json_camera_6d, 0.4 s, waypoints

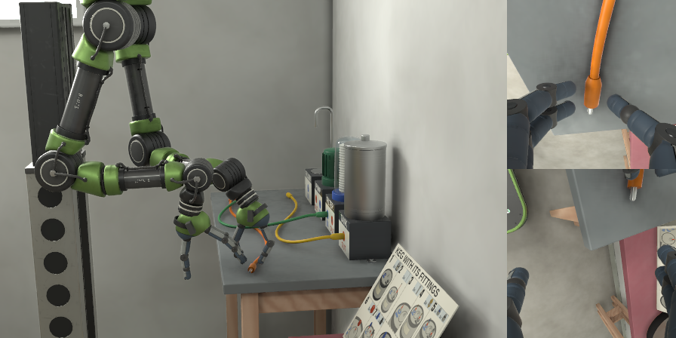R -105 240 1764, 43 88 21, 90 -41 -12, 126, tips 0 -75 146, 12 74 147, -12 74 147. L -4 240 1865, -2 100 4, 98 2 -18, 31, tips 0 25 146, 12 -24 147, -12 -24 147. Base. Camera 1519, -2 -98 -21
{"right": {"position": [-0.105, 0.240, 1.764], "rotation": [0.017, -0.239, 0.971, 0.903, -0.413, -0.118], "gripper": 0.126, "thumb": [0.000, -0.075, 0.146], "index": [0.012, 0.074, 0.147], "middle": [-0.012, 0.074, 0.147]}, "left": {"position": [-0.004, 0.240, 1.865], "rotation": [0.177, -0.032, 0.984, 0.984, 0.024, -0.177], "gripper": 0.031, "thumb": [0.000, 0.025, 0.146], "index": [0.012, -0.024, 0.147], "middle": [-0.012, -0.024, 0.147]}, "base": [0.000, 0.000, 0.000]}

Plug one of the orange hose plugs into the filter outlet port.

{"right": {"position": [-0.105, 0.240, 1.764], "rotation": [0.017, -0.239, 0.971, 0.903, -0.413, -0.118], "gripper": 0.126, "thumb": [0.000, -0.075, 0.146], "index": [0.012, 0.074, 0.147], "middle": [-0.012, 0.074, 0.147]}, "left": {"position": [-0.003, 0.259, 1.868], "rotation": [0.179, -0.031, 0.983, 0.984, 0.018, -0.178], "gripper": 0.031, "thumb": [0.000, 0.025, 0.146], "index": [0.012, -0.023, 0.147], "middle": [-0.012, -0.024, 0.147]}, "base": [0.000, 0.000, 0.000]}
